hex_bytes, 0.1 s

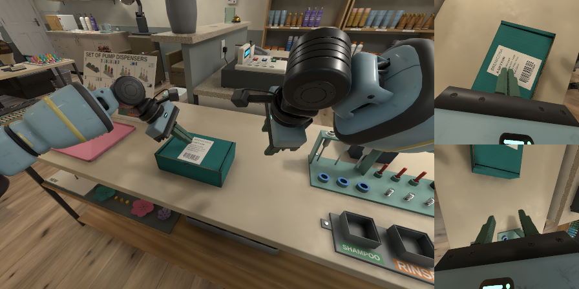R 121 240 321, 0 87 50, 0 -50 87, 50. L -93 321 431, 62 78 13, -14 27 -95, 2. Base. Camera 1224, 0 62 78, 100 0 0

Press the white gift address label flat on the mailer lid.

8008008008008008008B07D388E70C82D7F5829D16800800800
